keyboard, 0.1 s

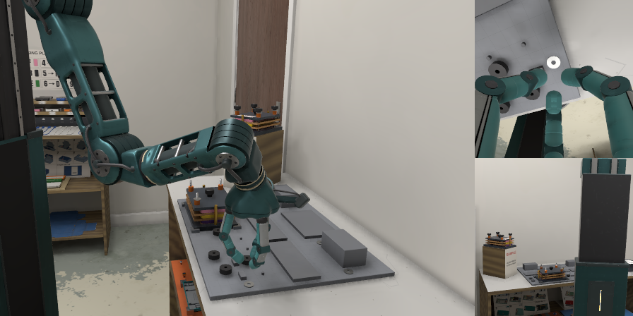R 35 353 652, 0 100 1, -57 1 -82, 19, tips 0 -17 152, 16 9 152, -16 9 152. Base. Camera 425, 1 24 97, 100 -3 0

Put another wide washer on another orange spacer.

> f9
